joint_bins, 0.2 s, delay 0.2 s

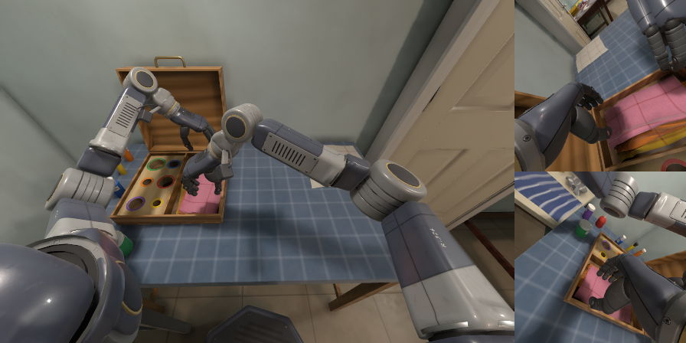R joints -13 85 -72 67 94 -70 -26, 379 237 134, 1 1 -100, -23 97 0, 46, tips 15 16 124, 21 77 126, 4 78 126, -13 78 122, -28 80 109. L joints 51 78 -52 59 94 -99 -63, 547 335 139, 0 0 -100, -34 94 0, 51, tips 15 -14 124, 21 -80 125, 4 -80 125, -13 -81 122, -28 -83 109. Torso joints 472. Base. Head 14 46. Camera 112 22 534, 67 17 -72, 25 -97 0

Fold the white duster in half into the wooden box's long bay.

152 124 132 141 134 120 119 138 128 128 128 128 129 128 128 129 128 128 129 128 129 130 128 123 127 127 141 127 132 143 163 128 130 128 128 126 128 128 127 128 128 127 128 128 126 128 128 128 128 128 128 128
